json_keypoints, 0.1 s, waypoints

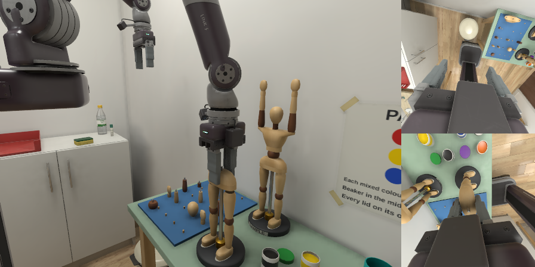R 344 -422 203, 0 0 -100, -100 2 0, 34. L 401 103 490, 0 0 -100, 0 -100 0, 94. Base. Camera 24 -757 400, 60 77 -21, 79 -61 0
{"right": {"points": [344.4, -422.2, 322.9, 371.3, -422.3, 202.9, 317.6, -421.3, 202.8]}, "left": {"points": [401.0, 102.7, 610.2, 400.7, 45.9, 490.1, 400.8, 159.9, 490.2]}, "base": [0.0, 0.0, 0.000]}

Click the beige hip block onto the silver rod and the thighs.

{"right": {"points": [344.3, -421.4, 313.1, 366.6, -421.7, 193.2, 322.6, -420.6, 193.0]}, "left": {"points": [400.9, 102.7, 610.2, 400.7, 45.8, 490.2, 400.7, 159.8, 490.2]}, "base": [0.7, 0.8, 0.000]}
